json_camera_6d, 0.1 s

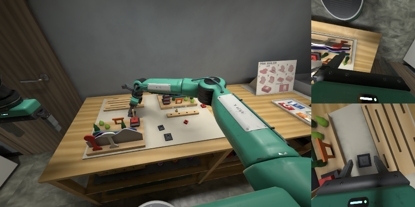R -176 34 740, -43 70 58, 1 -63 77, 66. L -419 97 373, 0 77 63, -99 10 -12, 110. Base. Head -9 39. Camera 567, 0 -77 -63
{"right": {"position": [-0.176, 0.034, 0.740], "rotation": [-0.905, -0.338, -0.260, 0.013, -0.632, 0.775], "gripper": 0.066}, "left": {"position": [-0.419, 0.097, 0.373], "rotation": [0.161, 0.626, -0.763, -0.987, 0.102, -0.124], "gripper": 0.110}, "base": [0.000, 0.000, 0.000], "head": [-0.161, 0.681]}

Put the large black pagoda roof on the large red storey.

{"right": {"position": [-0.176, 0.043, 0.748], "rotation": [-0.905, -0.337, -0.261, 0.014, -0.635, 0.772], "gripper": 0.066}, "left": {"position": [-0.419, 0.097, 0.373], "rotation": [0.161, 0.626, -0.763, -0.987, 0.102, -0.125], "gripper": 0.110}, "base": [0.000, 0.000, 0.000], "head": [-0.161, 0.681]}
